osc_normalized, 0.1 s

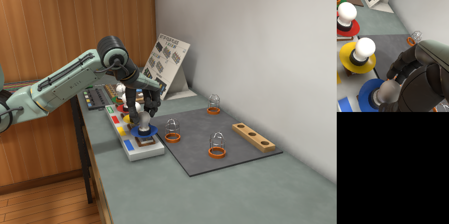R 477 109 132, 1 0 -100, 69 72 1, 48, tips 19 23 148, 31 89 150, 8 90 150, -14 48 79. Base. Camera 419 -762 512, 15 91 -39, 98 -17 -3

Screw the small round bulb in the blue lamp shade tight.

[0.000, -0.004, 0.000, 0.000, 0.002, 0.224, 0.20, -0.001, 0.010, 0.000, -0.003, -0.010, 0.000, 0.000, -0.017, 0.000, 0.000, 0.000, 0.000, 0.000, 0.000, 0.000]
